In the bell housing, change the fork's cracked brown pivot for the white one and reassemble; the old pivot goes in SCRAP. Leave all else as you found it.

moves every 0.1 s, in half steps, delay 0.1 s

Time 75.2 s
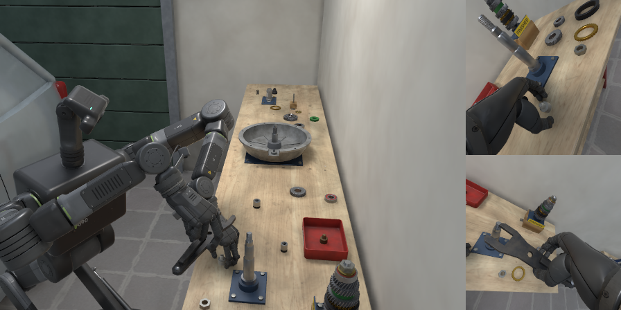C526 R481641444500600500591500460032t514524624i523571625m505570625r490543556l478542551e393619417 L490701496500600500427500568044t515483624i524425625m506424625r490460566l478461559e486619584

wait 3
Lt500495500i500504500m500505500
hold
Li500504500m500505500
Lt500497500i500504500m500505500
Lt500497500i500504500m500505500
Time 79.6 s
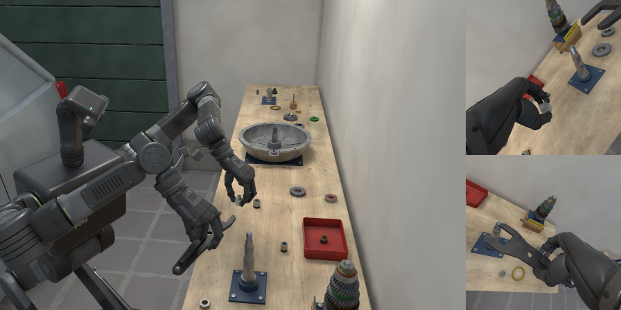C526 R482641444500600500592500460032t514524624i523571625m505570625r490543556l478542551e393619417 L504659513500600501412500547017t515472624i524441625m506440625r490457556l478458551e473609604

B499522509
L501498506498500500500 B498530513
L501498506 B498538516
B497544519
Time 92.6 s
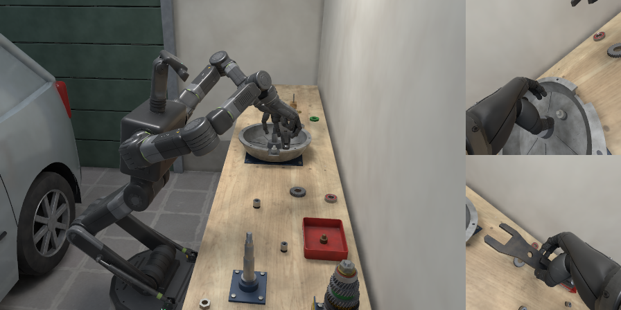C526 R547641597500600500600500494032t514524624i523571625m505570625r490543556l478542551e474619541 L545667669509600499401509514056t515488624i523418625m506418625r490460563l479461557e484612746

R493522539 L526464563500490502500r500500502
R491532558 L536484584500488502500i500498500
R487544574 L542498598500486504500r500499501
R484550583500502498500 L542500600500486502500
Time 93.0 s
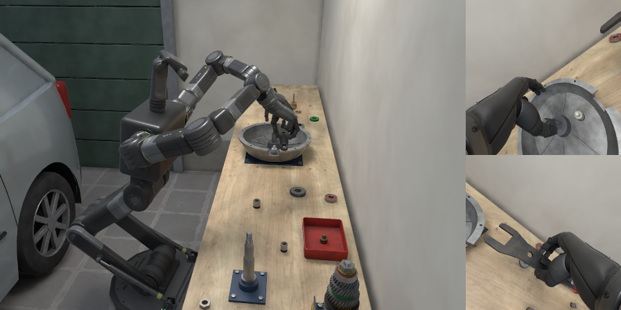C526 R546646604500600500600500494032t514524624i523571625m505570625r490543556l478542551e476620544 L550658681507600499401508508081t515501624i523406625m506406625r490460566l478461559e479614751

R484552585 L540500598500484502500e489538528
R483554589 L542500598500484502500
R484552587502500500500 L542500596500486502500
R486550586 L542500598502486502500
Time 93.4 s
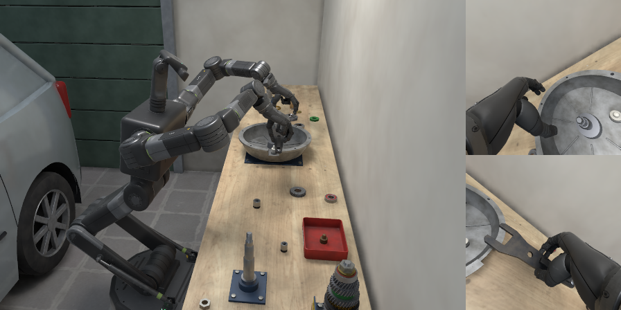C526 R543660626501600500600499493032t514524624i523571625m505570625r490543556l478542551e484623558 L561659705505600499400505496081t515501624i523406625m506405625r490460566l478461559e476623758

R490540582502500498500 L542498598502484502500
R493528575 L542500598500484502500
R496516569 L542500598500486502500
R500508566 L542500598500486502500
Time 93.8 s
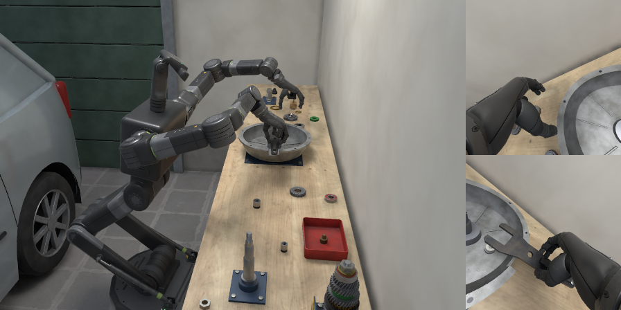C526 R542668641501600500600499493032t514524624i523571625m505570625r490543556l478542551e487625568 L570659723503600499401503486081t515501624i523406625m506405625r490460566l478461559e476625759

R502502568 L542498598502484502500
R502502564 L542500596502484500500
R500508550 L537506590502486500500e529508486
R500516532 L534514580500486502500
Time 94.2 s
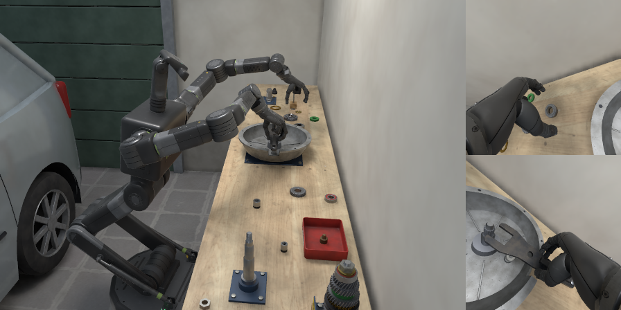C526 R543670656501600500600499493032t514524624i523571625m505570625r490543556l478542551e489626582 L580660745501600500403501475081t515501624i523406625m506405625r490460566l478461559e479625756

R500520516 L526530561500490502500
R498518504 L517548540502494500500
R498508498 L507568521
L501578508
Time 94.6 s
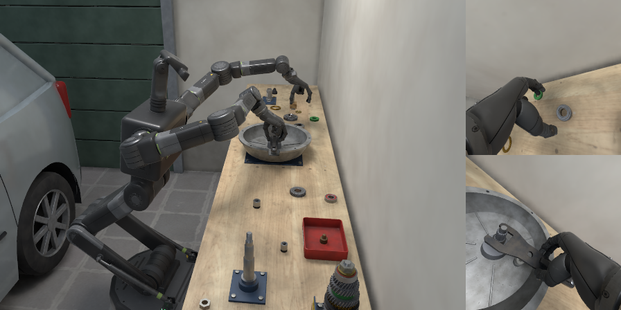C526 R544675661501600501600499493032t514524624i523571625m505570625r490543556l478542551e490629587 L586667759499600500405499468081t515501624i523406625m506405625r490460566l478461559e484627754

R496494498 L498580500
L496572498
L496552497
L496534498
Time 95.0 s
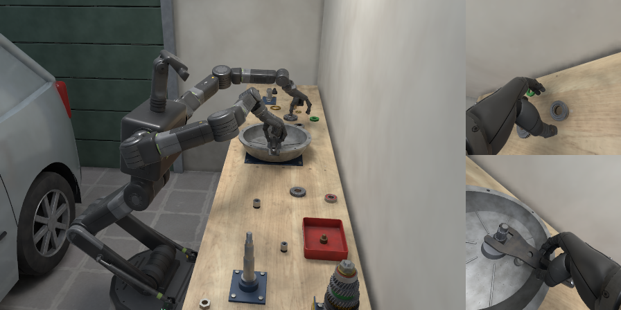C526 R544676661502600501600498493032t514524624i523571625m505570625r490543556l478542551e490629587 L586686760500600500405500468081t515501624i523406625m506405625r490460566l478461559e484634756

L498514498
hold
hold
hold
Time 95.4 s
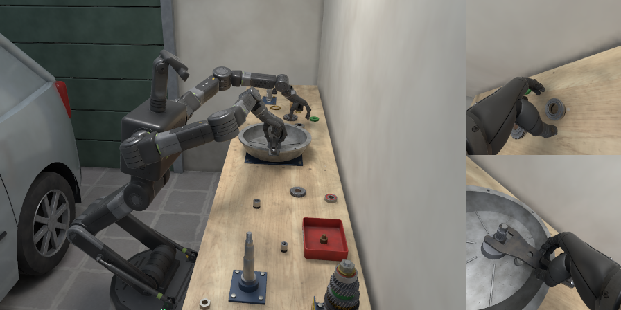C526 R544676661502600501600498493032t514524624i523571625m505570625r490543556l478542551e490629587 L587689760500600500405500468081t515501624i523406625m506405625r490460566l478461559e484634756

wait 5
L496494497
hold
hold
hold
R498502498 L498506498
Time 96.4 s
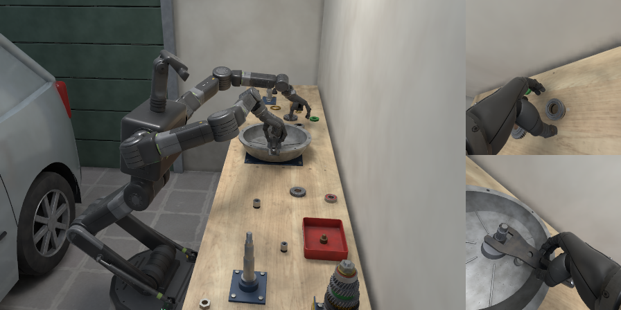C526 R544676661502600501600498493032t514524624i523571625m505570625r490543556l478542551e490629587 L586689760500600500405500468081t515501624i523406625m506405625r490460566l478461559e484634756

R498508498500502500500 L498514496
R498516498 L498518496
R498520498 L500518496
R498522498 L500518496
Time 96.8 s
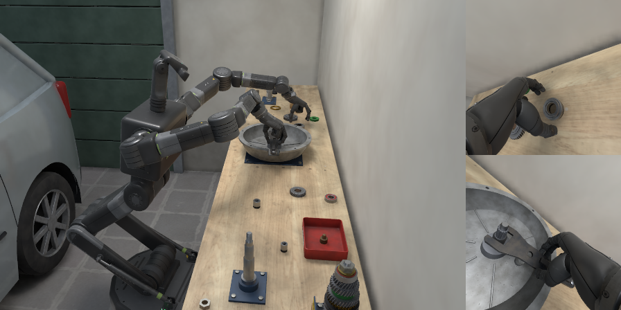C526 R544678661501600500600499492032t514524624i523571625m505570625r490543556l478542551e490630587 L587692760500600500405500468081t515501624i523406625m506405625r490460566l478461559e485635756

R498520498 L498518496
R498516498 L496516497
R496512498 L496516498
R496510498 L496516498
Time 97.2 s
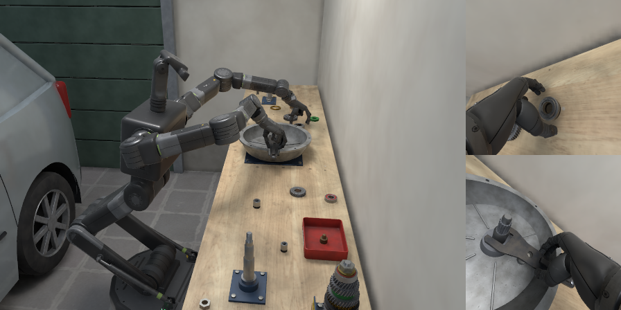C526 R544684661501600500600499492032t514524624i523571625m505570625r490543556l478542551e491633587 L587696759500600500405500468081t515501624i523406625m506405625r490460566l478461559e485636756

R498512498 L498514498
R498512498e504520503
R498510498e504522503
L496496498
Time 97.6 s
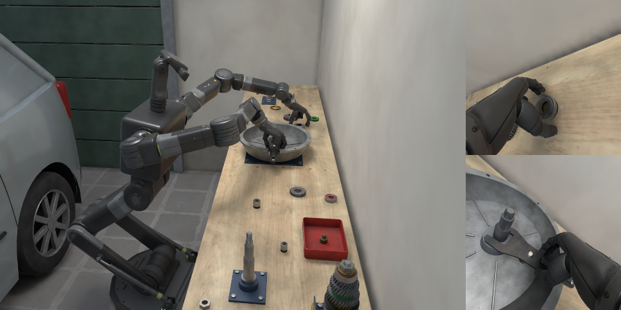C526 R544687661502600500600499492032t514524624i523571625m505570625r490543556l478542551e492635587 L587700759500600500405500468081t515501624i523406625m506405625r490460566l478461559e486637756

R496500498
R496500498
hold
R498502498t504535486i499480494m500482493 Lt500496500i500503500m500503500
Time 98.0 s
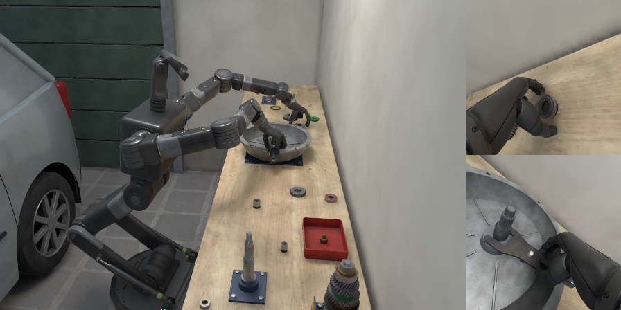C526 R544688661501600501600499492032t514524624i523571625m505570625r490543556l478542551e492637586 L587700759500600500405500468081t515501624i523406625m506405625r490460566l478461559e486637756

Rt501513497i500493499m500494498 Lt500490500i500509500m500509500
Rt500499500i500501500m500501500 Lt500486500i500512500m500512500
Rt500499500i499501500 Lt500487500i500512500m500512500
Rt500499500i499502500m500502500 Lt500488500i500512500m500512500
R496500498t500499500i499502500m500502500 Lt500500501i500501500m500501500
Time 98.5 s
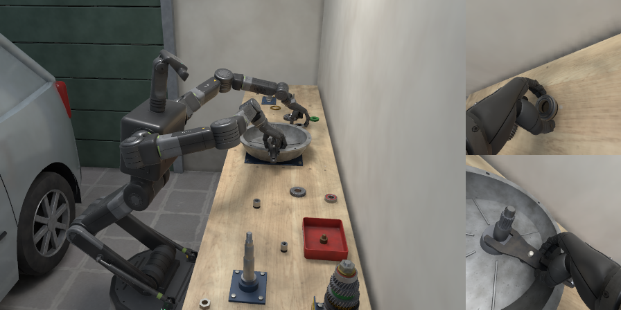C526 R544688661501600501600499492036t514521624i523573626m506571626r490543556l478542551e492637586 L587700759500600500405500468057t515488624i523417625m506417625r490460566l478461559e486637756

Rt500495500i500505500m500505500r500499501l500499501 Lt501488499i500505500m500504499r500500499l500500499
Rt501489500i500510500m500510500r500499502l501497503 Lt502473495i499510499m500510498r500500497l501500497
Ri501510500m500510500r500498506l500499503 Lt503464490i499516497m499516496
Rt501494500i501505500m500506500r500499504l501498505 Lt503467491i498516497r500500497l501499497
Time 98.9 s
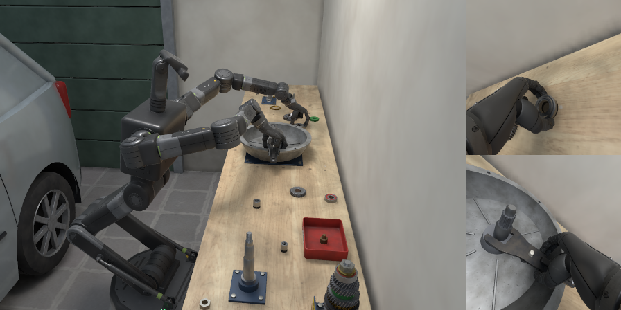C526 R544688661501600500600499492046t514517624i523578626m506577626r490542557l478541552e492637586 L587700759500600500405500468051t515485624i524420626m506419625r490460565l478461558e486637756

Ri501500499l500500504 Lt503465490i498521496m499520495r500500497l501499497
Rr500498503
R498496498i500499500m501500500r500498503l500500502 L498494496r500500497l500500498
R498486498t500501500r500499503 L498484496r500500497l500500498
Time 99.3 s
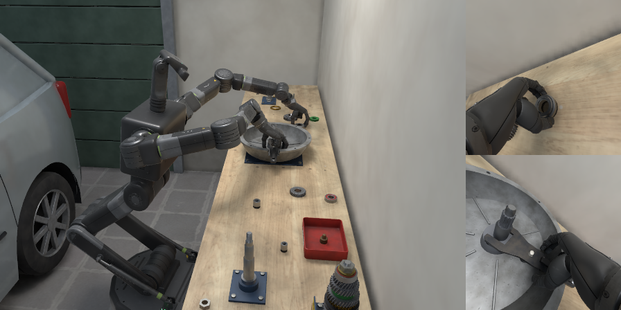C526 R544688661501600500600499492057t515511624i524583625m506583626r490541561l478540557e492637586 L587700759500600500405500468049t515484624i524421625m506420625r490460561l479460554e486637756

R498472498r500500502l501500502 L498466498
R498452498 L496442498
R496438497r500501501l501500501 L496420498t503464489i498519496m500519495r500499498l500499499
R493428491r500501501l500499501 L498400496
